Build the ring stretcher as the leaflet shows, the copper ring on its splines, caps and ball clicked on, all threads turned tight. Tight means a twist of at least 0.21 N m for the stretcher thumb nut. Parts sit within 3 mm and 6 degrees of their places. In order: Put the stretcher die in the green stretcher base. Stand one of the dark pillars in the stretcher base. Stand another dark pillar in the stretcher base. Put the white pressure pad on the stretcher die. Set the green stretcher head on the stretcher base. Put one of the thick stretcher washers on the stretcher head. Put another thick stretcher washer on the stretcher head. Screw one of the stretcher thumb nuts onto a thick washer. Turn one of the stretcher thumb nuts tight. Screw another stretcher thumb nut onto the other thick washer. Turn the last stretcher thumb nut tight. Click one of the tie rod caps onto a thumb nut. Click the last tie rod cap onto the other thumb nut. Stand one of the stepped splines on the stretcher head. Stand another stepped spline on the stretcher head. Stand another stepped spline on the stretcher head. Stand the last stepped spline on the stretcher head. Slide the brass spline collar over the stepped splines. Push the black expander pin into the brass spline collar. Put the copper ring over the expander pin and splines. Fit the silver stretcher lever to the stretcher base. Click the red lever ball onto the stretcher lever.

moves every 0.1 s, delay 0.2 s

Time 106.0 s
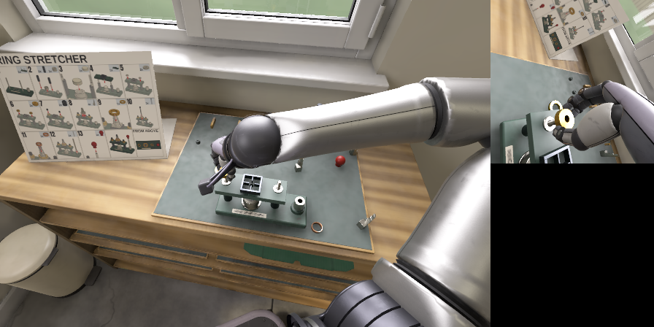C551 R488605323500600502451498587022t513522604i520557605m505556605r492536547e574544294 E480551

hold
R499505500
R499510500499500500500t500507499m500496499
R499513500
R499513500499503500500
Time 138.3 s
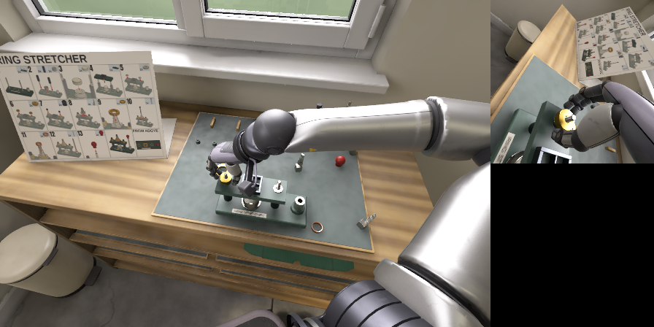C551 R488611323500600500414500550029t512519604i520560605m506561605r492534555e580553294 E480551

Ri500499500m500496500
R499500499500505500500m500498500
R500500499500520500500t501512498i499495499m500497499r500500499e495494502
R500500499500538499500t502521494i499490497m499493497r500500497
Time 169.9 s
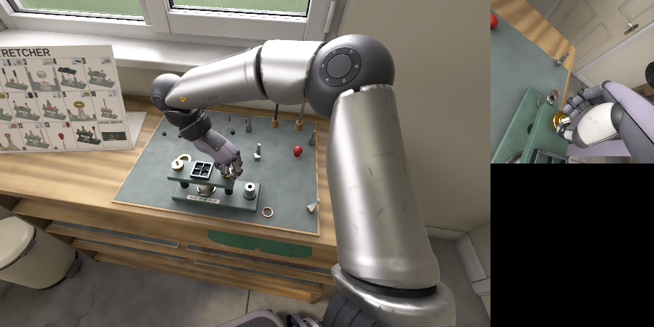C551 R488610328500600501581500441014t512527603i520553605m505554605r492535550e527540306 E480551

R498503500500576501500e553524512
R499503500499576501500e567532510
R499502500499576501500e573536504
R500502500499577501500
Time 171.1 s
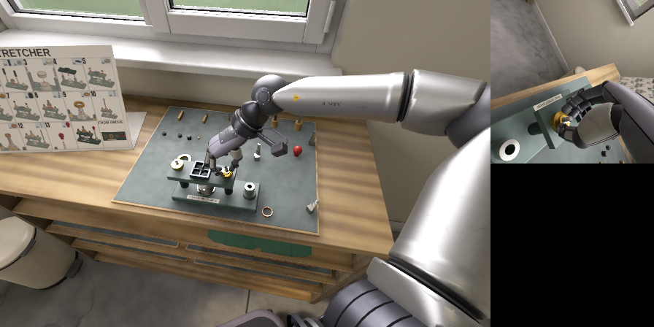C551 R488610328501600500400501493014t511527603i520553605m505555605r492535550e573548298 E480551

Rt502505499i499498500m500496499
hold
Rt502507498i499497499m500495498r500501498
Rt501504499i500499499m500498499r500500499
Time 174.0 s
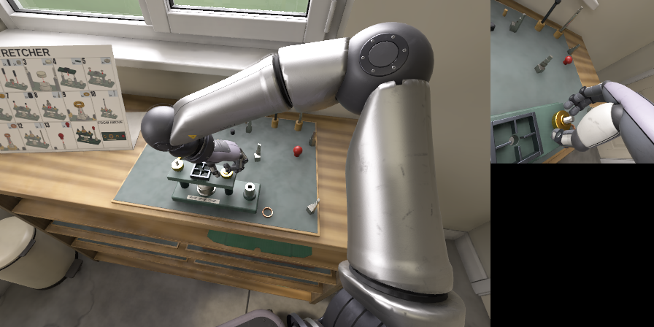C551 R488610328500600500587500550031t513518605i520561605m505562605r492534555e534537304 E480551

R499499498500425500500
R499499498500425500500
R499499498500425500500
R499499498501424500500
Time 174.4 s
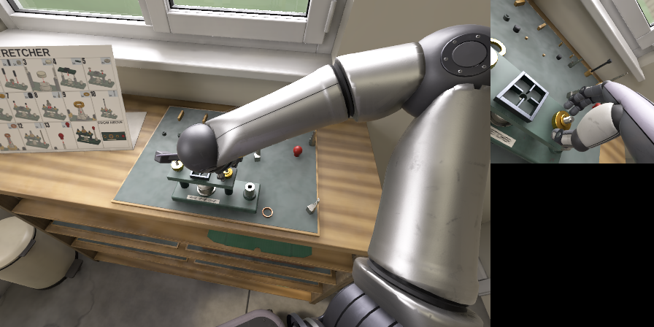C551 R488611329500600499524501597031t513518605i520561605m505562605r492534555e550536301 E480551

R500499499501427500500
R500499499501431501500
R499498500501439501500
R499498501502457502500
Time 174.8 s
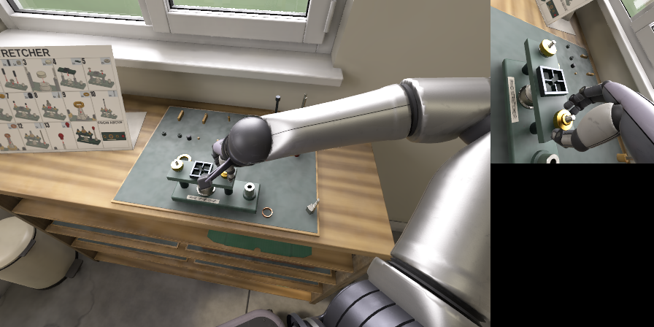C551 R488611328501600498438502579031t513518605i520561605m505562605r492534555e574547296 E480551

R498498502502475502500
R499499501
hold
hold
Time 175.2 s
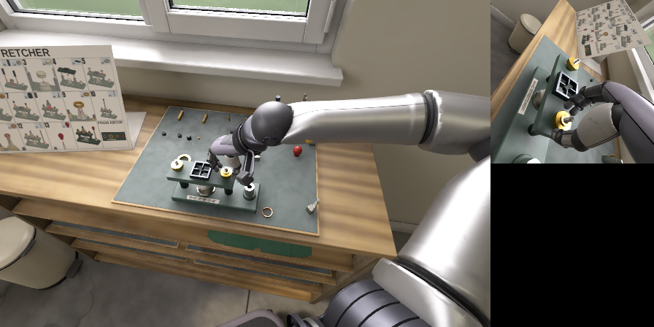C551 R488610328500600500414500551031t513518605i520561605m505562605r492534555e578552295 E480551

hold
hold
Rt500504500i500497500m500495500
R499500499500502499500t500505500i500496500
Rt500505500m500494500
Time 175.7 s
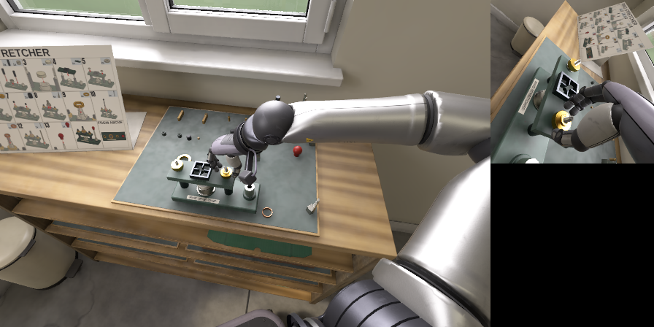C551 R488610328500600500413499550031t513518605i520561605m505561605r492534555e579552295 E480551

R499500499500503500500t500499500i500496501m500494500
Rt500499500m500499500
R499500499500505500500i500495500
R500500499500520500500i500493499e494495501
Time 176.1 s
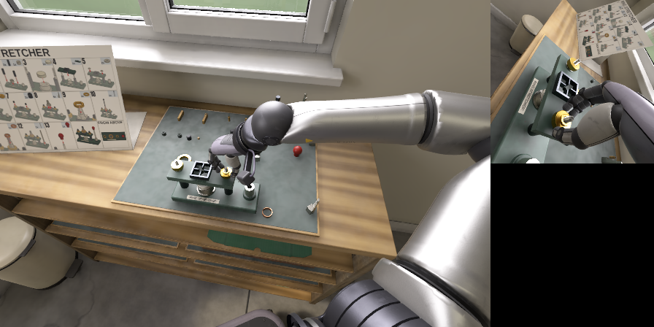C551 R488610328500600500414500552024t513520605i520557606m505556606r492534555e578552295 E480551

R500500499500537499500t500505499i500497499m500496499
R499499499500553499500t501509498i499496498m500494498r500500498
R499499500500564500500t501513497i499494498m500492497
R499499500501570500500i499493498r500500497
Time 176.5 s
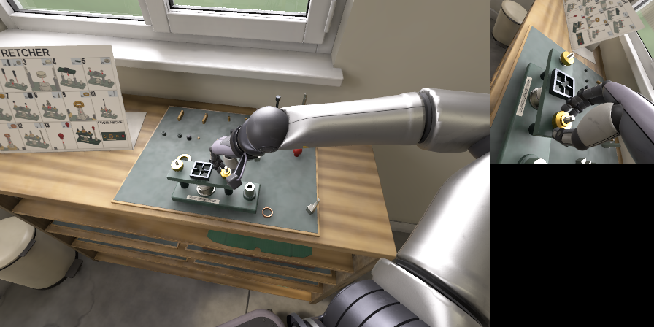C551 R488611328501600499429501570023t512520605i520555606m505556606r492534555e577550295 E480551

R500499500502574500500
R499499500502575500500r500500498e430473512
R499499499502576499500r500500498
R499499499502575499500r500500498
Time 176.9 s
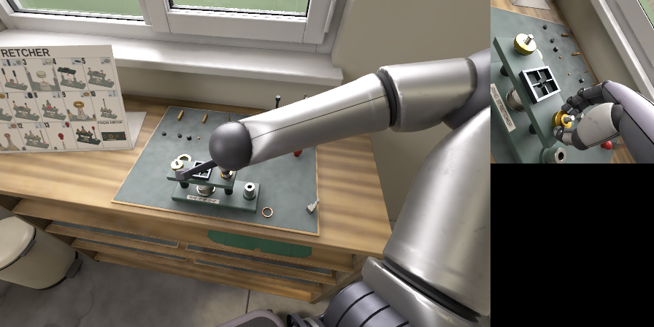C551 R488611328500600498506502600021t512521604i520554605m505555605r492534552e557537300 E480551

R499500499502575499500
R499499499501575499500t502512497r500500498
R499500498501575499500
R499500498501575499500
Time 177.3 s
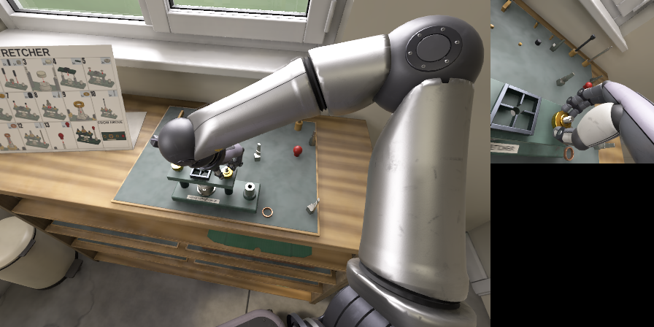C551 R488610329499600499570501572021t512521604i520554605m505555605r492534550e542535302 E480551

R498500499500575499500r500501498
R498500499500575499500
R499500499500575499500
R499500499500574499500
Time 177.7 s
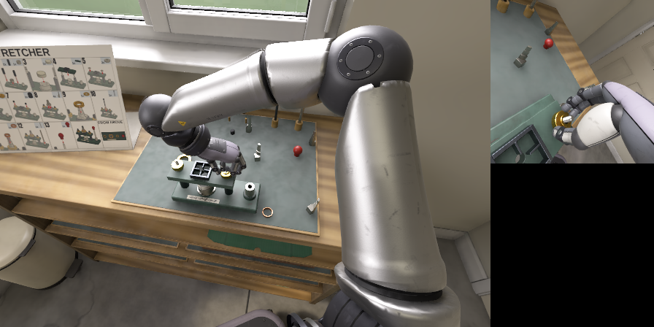C551 R488610328500600500600500497021t513521604i520554605m505555605r492535548e529538304 E480551

R499500500500574499500r500501499
R499500500500575500500
R499500500500575500500e533510507
R499500500500575500500e550518509
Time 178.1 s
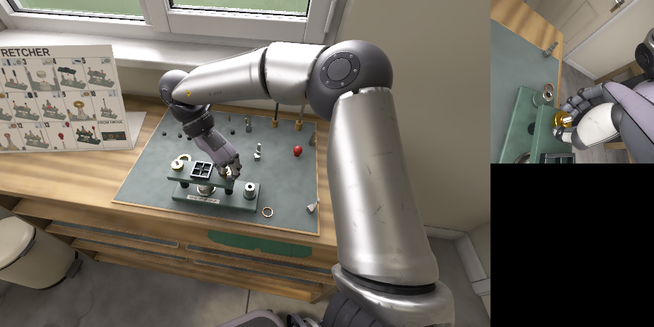C551 R488610328500600500567500426021t513521604i521555605m505555605r492536547e528542307 E480551

R499500500500575500500e564527508
R499500500500575500500e572531503
R500500500499575500500e573528494
R500499499499576500500
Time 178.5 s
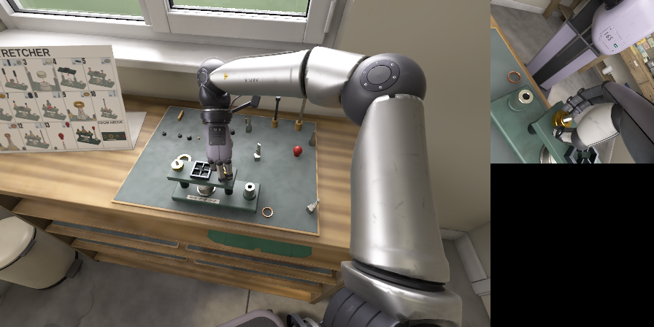C551 R488611328500600501492501400021t514521604i521555605m505555605r492536546e541547310 E480551

R500499499500576500500
R499499499500575501500
R499500499501575501500
R499500499500563502500e531485471
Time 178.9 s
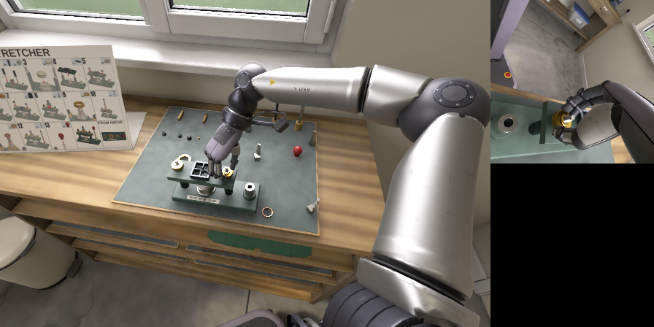C551 R488611328502600500421502438021t513522604i521555605m505555605r492536546e562553307 E480551

R499499499500541502500
hold
hold
Rt500507499i498494499m500495499
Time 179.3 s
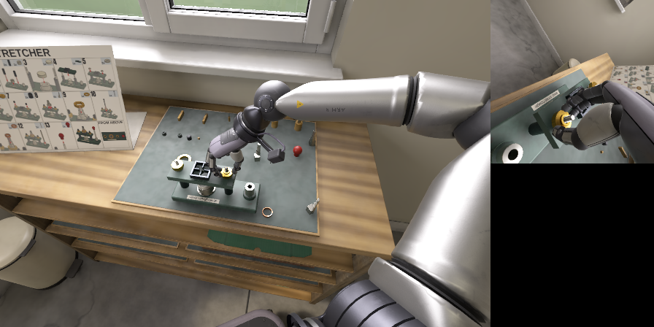C551 R488611328500600500400500496021t514522604i521555605m505555605r492536546e573548298 E480551

hold
Rr500500501
Rt500504499i500497499m500498499
R500501499500499500500t500501500i501500500m500500499r500500499
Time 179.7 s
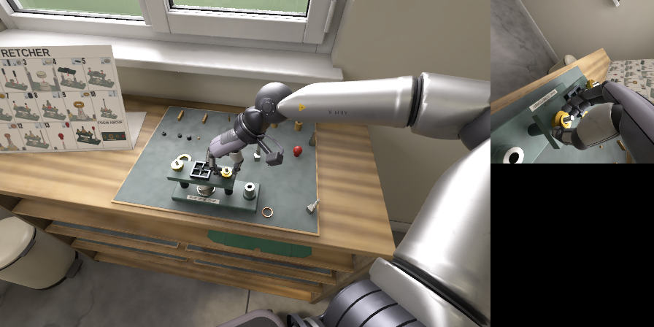C551 R488610328500600500400500500022t513520605i520554606m505554606r492536546e574548297 E480551

R500501499500498500500t500499500i501502500m500502500r500500499
Rt500498500i500503500m500503500
R499500500500486500500t500497500i500504500m500504500
R499499500501465500500t500497500i500504500
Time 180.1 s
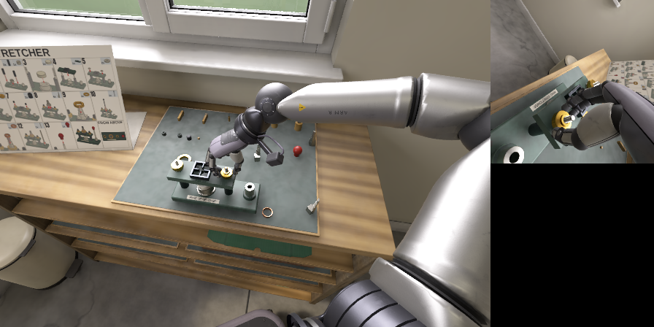C551 R488611328500600500400500499024t513519605i521556606m505556605r492536546e574548297 E480551

R499499500500444500500t500499500i500504500m500503500r500499502
R499499500500432500500m500502500r500498505
R498499499499427501500r500497505
R498499498499425501500r500498505
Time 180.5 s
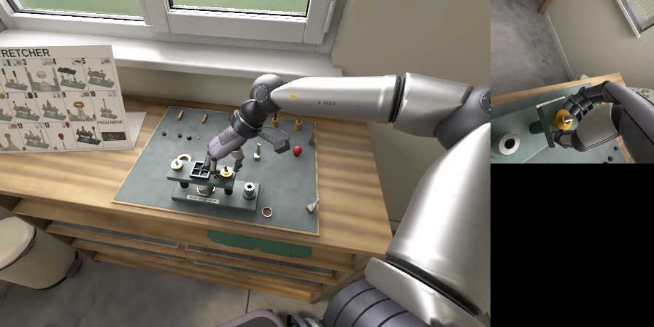C551 R488611328501600500407501462031t513517605i521561606m506560605r492535547e571551301 E480551

R498499498499424501500r500500505
R498499498499424501500
R499499499499424500500
R499499499499425500500
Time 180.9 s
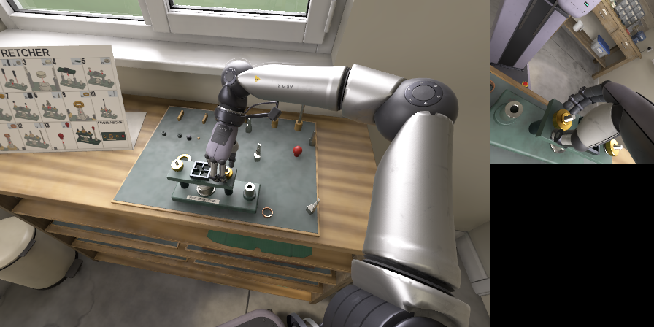C551 R488611328500600501464501407032t513517605i520562606m506561605r492533554e556555310 E480551

R499499499500425499500
R499499499500425499500e460480494
R499499499500424499500e461464485
R499498499500424499500e465452476
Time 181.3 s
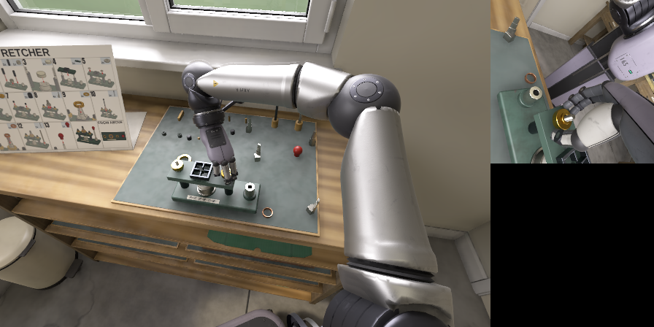C551 R488611328499600500543500410032t513517605i520562606m506561605r492534555e540556313 E480551

R500498499500425499500e477456475
R501498499500425499500
R502499499500425499500
R501499499500425499500
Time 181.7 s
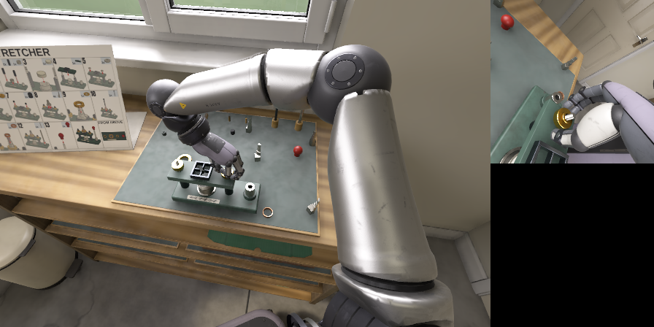C551 R488611328499600500595501470032t513517605i520562606m506561605r492534555e529544308 E480551

R500499499500425500500
R499499499500425500500
R499499499500425500500
R499499498500424500500
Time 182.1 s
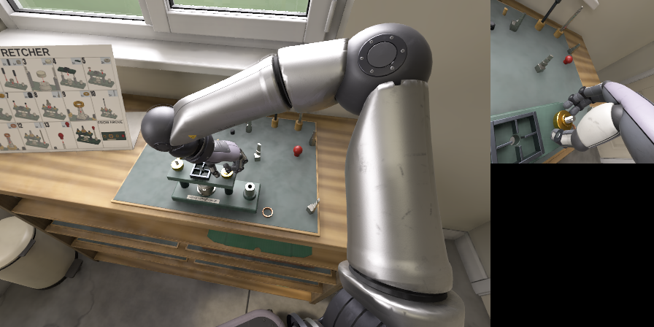C551 R488611328500600500587500549032t513517605i520562606m506561605r492534555e534537304 E480551

R499499498500424500500
R499499498500425500500
R499499498501425500500
R499499498501425500500
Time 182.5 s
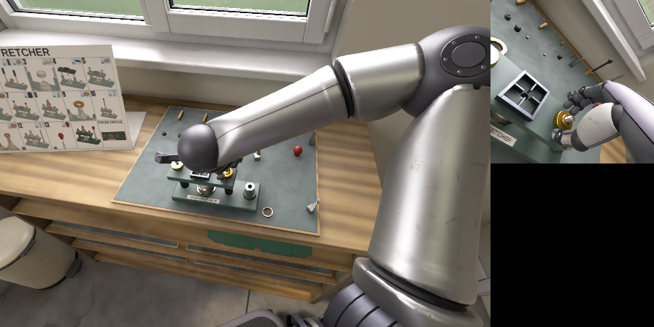C551 R488611328500600499523501597032t513517605i520562606m506561605r492534555e550537302 E480551

R500499499501427500500
R500498500501431501500
R499498501501438502500
R498498501502456502500
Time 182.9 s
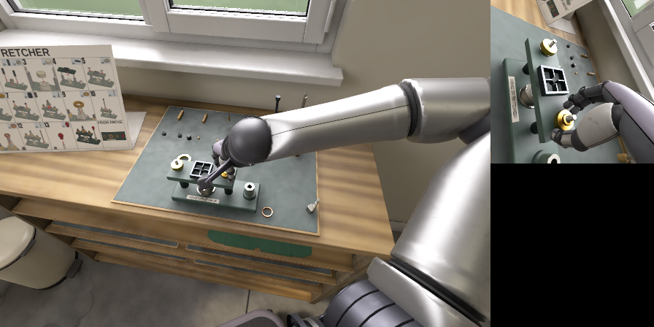C551 R488611328501600498446502584032t513517605i520562606m506561605r492534555e570545297 E480551

hold
hold
hold
hold
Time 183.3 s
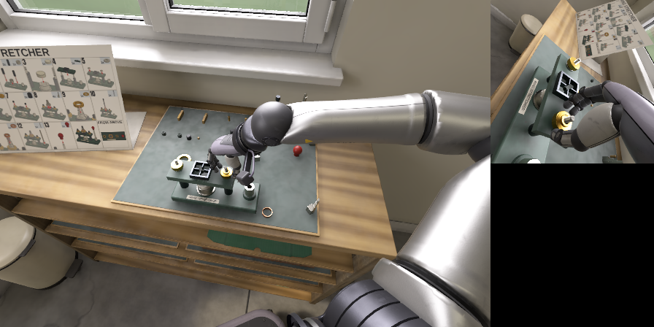C551 R488610328500600500414500551032t513517605i520562606m506561605r492534555e578552295 E480551

hold
Rt500505500i499494500m500495500
R500500499500501499500t500506500i499493500
R500500499500502499500i500493500m500494500
R500500499500503500500t499500500i500493500m500494500
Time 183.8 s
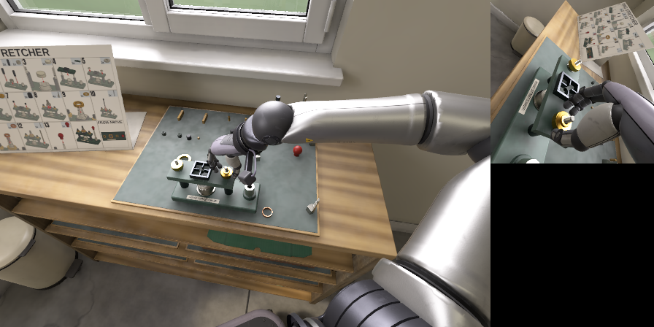C551 R488610328500600500413500550030t513518605i520561606m505560605r492534555e578552295 E480551

Rt500504499i500497499m500498499
R499500499500505500500t500510497i499496498m500497498r500500499
R500500499499520500500t501515496i499495497m500496497r500500497e495494501
R499499500500537499500t501513497
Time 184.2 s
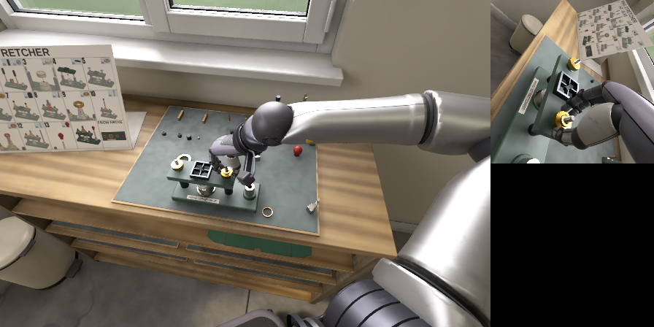C551 R488610328500600500414500552023t513519605i520555606m506555606r492534555e578552295 E480551

R499499500500553499500
R498499500501564500500m499494498r500500498e460469511
R499499500502570501500r500500498
R499499500502574501500
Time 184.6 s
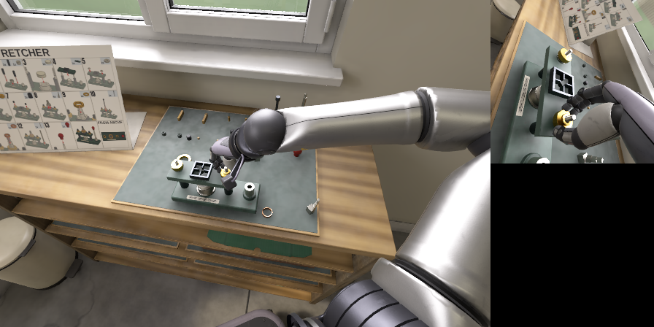C551 R488611328501600499434502575021t513522604i520555605m506556605r492534552e575548296 E480551

R499499500502575500500r500500498
R499499500502575500500
R499499500502575499500
R499499499502575499500i499494499m500495499r500501498
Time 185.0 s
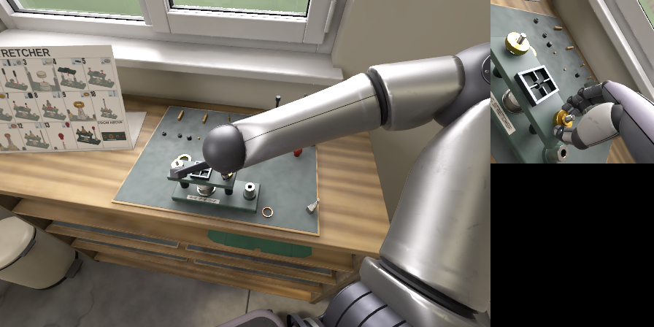C551 R488611328500600499505501600021t513522604i520555605m505556605r492534550e557538300 E480551

R499499499501575499500
R499499499501575500500
R499499499501575500500
R499500498501575499500r500501499
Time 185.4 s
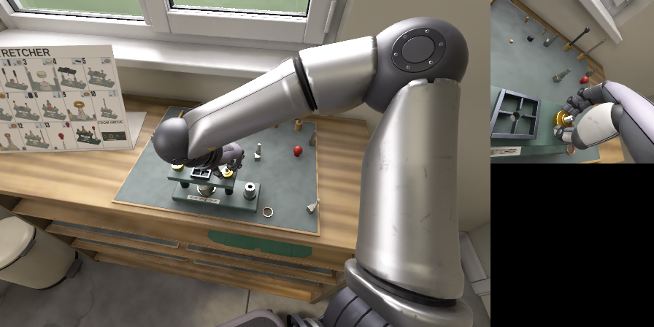C551 R488611328500600500577500564021t513522604i520555605m505556605r492535548e538535303 E480551

R499500498500575499500
R499500499500575499500
R499499499500574500500
R499499499500574500500
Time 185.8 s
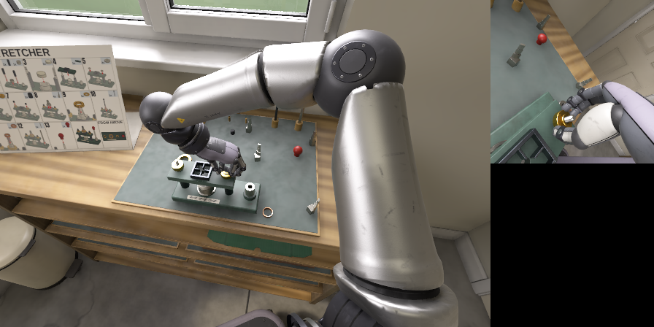C551 R488611328500600500599500487021t513522604i520555605m505556605r492536547e528540306 E480551

R499500499500575500500
R499500499500575500500e533511507
R499500499500575500500e549519509
R499500499500575500500e563527508
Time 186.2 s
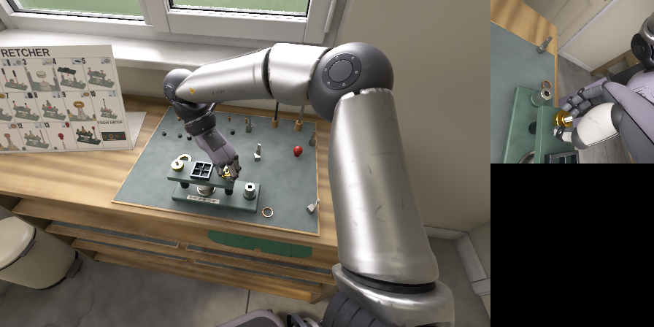C551 R488611328500600500559500419021t513522604i520555605m505556605r492536547e530543308 E480551

R499500499499575500500e570530502
R499499499499575500500
R499499499499575500500
R499499499500575500500
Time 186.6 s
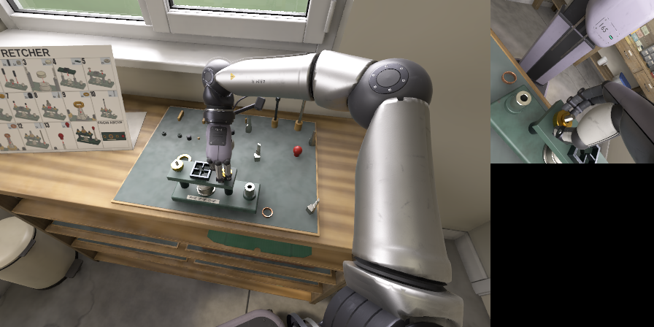C551 R488611328500600501482501402021t513522604i521555605m505556605r492536547e547550310 E480551

R499500499500575500500
R499500499500575501500
R499500499500563502500e529480470
R498499499500541503500
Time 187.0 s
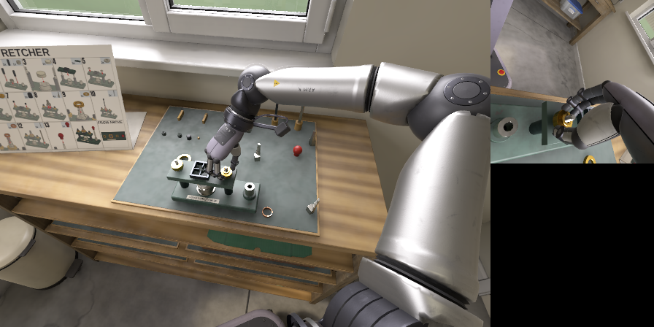C551 R488611328502600501416502446021t513522604i520555605m505556605r492536547e565550304 E480551

hold
R498500500500508501500
hold
hold
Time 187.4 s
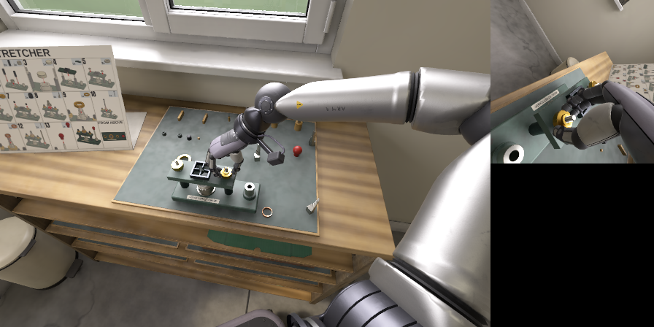C551 R488611328500600500400500497021t513522604i520555605m505556605r492536547e572545296 E480551

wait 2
R499500500500499500500t501506499i499497499m500497499
R499500500500498500500t499500500i500499500m500499500
Rt500499500i500502500m500502500
R500500499500494499500t500497500i500503500m500503500
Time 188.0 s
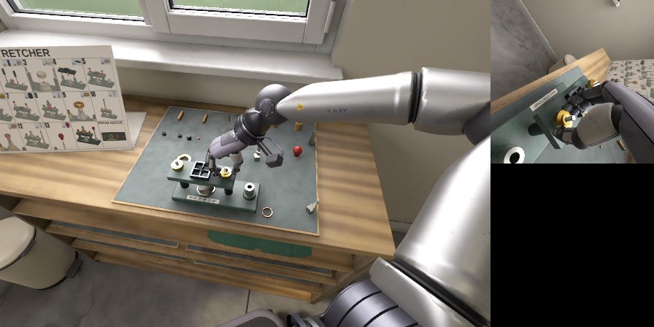C551 R488611328500600500400500500021t513522604i520555605m505556605r492536547e572545296 E480551

R500500499500476499500t500497500i500504500m500504500
R499500499500454499500t500497500m500504500
R499500500499437500500i500503500r500499503
R499499500499429501500t500499500r500498505
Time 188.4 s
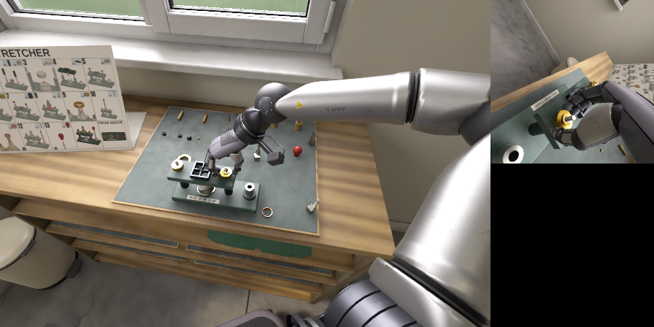C551 R488611328500600500400501492027t513519605i520558605m505559605r492536547e572546297 E480551

R498499499499426501500r500498505
R498499498499425501500r500499505
R498499498499425501500r500500504
R499499499499425500500
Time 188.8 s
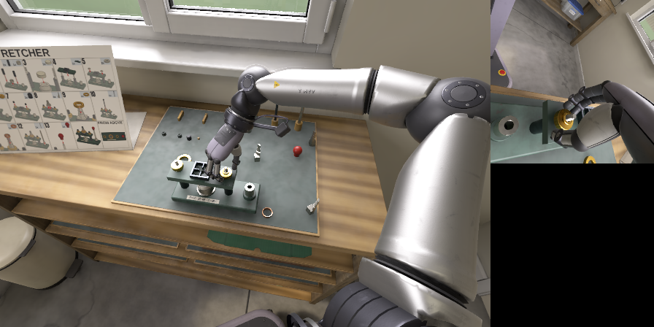C551 R488611328501600501429501429032t513517605i520561606m505561605r492534551e562552306 E480551

R499499499499425500500
R499499499499424499500r500500501
R499499499499424499500e458493500
R499499499500425499500e461477491
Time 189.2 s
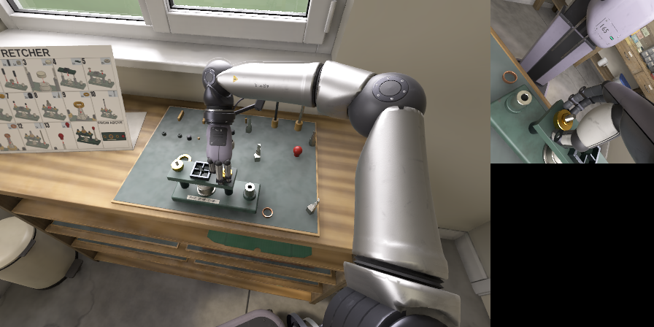C551 R488611328500600501503501400032t513517605i520561606m505562605r492534555e545554312 E480551

R499498499500425499500e465462481
R500498499500425499500e473457477
R501498499500425499500e483458475
R501499499500425499500
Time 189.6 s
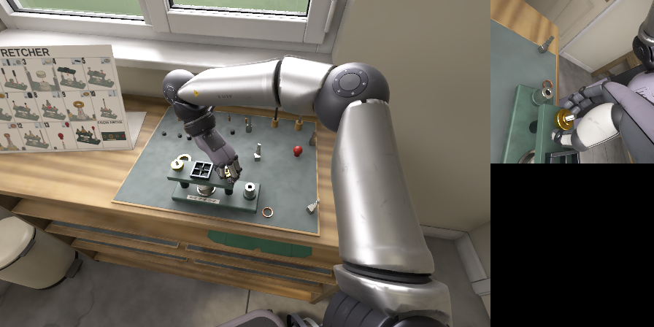C551 R488611328499600500575501434032t513517605i520561606m505562605r492534556e532549311 E480551

R501499499500425499500
R500499499500425499500
R500498499499425500500
R499499499499425500500
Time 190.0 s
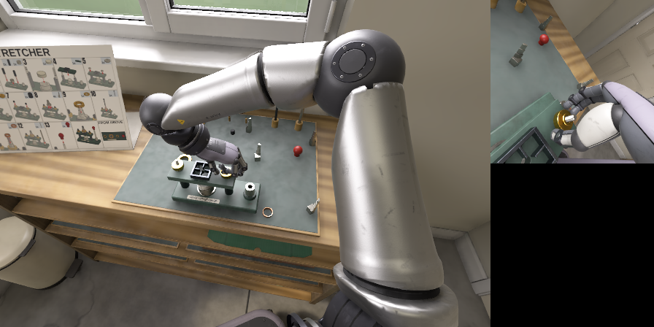C551 R488611328500600500600500510032t513517605i520561606m505562605r492534556e529538305 E480551

R499499498500425500500
R499499498500425500500
R499499498500425500500
R499499498500425500500
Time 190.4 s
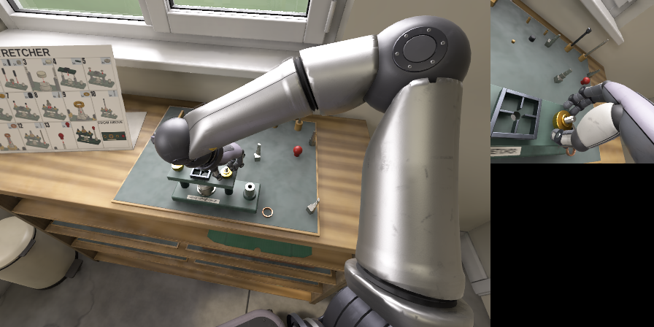C551 R488611329500600499561501579032t513517605i520561606m505562605r492534556e542535302 E480551

R499499498501425500500
R499499498501425501500
R500499499501429501500
R500499500501434501500
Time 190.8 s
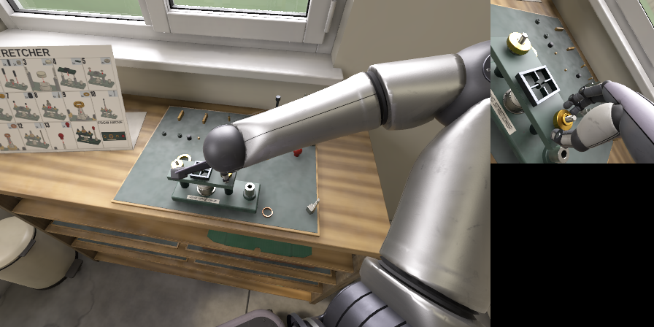C551 R488611328501600498484502599032t513517605i520561606m505562605r492534556e562540299 E480551

R499498501501447502500
R498498501502466502500
hold
R499499500
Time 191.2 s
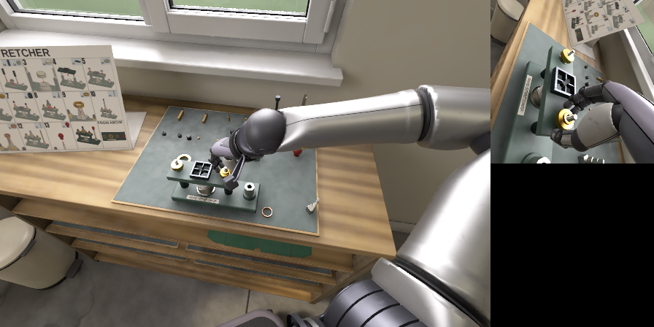C551 R488611328501600499422502563032t513517605i520561606m505562605r492534556e576549295 E480551

hold
hold
hold
R499500500500501499500t500506500i499494500m500495500
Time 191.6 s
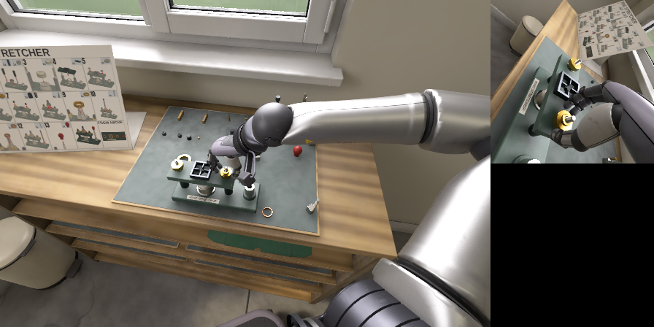C551 R488611328499600500414499551032t513517605i520561606m505562605r492534556e578551295 E480551

hold
R499500499500502499500i500494500m500495500
R500499499500502500500t499500500i500498500m500494500
R500500499500503500500i500499500
R500500499500505500500t500507499i499496499m500498499
